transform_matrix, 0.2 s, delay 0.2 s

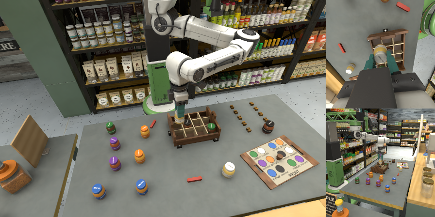R 668 -15 176, 1 0 -100, -100 0 -1, 35. Base. Camera 1214 -148 689, -75 9 -66, 17 98 -7
matrix: 0.000 -1.000 0.005 0.668 -1.000 0.000 0.002 -0.015 -0.002 -0.005 -1.000 0.176; gripper: 0.035
base: 0.000 0.000 0.000

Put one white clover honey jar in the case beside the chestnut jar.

matrix: -0.004 -1.000 0.001 0.635 -1.000 0.004 0.001 -0.019 -0.001 -0.001 -1.000 0.168; gripper: 0.001
